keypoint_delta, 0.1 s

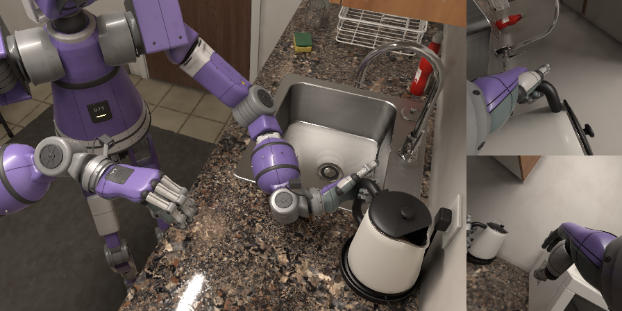R -100 582 400, 62 73 -28, 67 -68 -29, 52, tips 15 13 124, 21 80 126, 4 80 126, -12 80 122. L 327 718 535, 78 -27 -57, -60 -4 -80, 0, tips 63 -97 80, 21 -41 71, 5 -42 67, -12 -50 72. Camera 1805, -1 73 68, 100 1 0

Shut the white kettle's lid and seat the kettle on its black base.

R500499500502497499496503502t500500500i500500500m500500500r500500500 L499487500500500502500500502t500500500i501498499m501499499r500500499
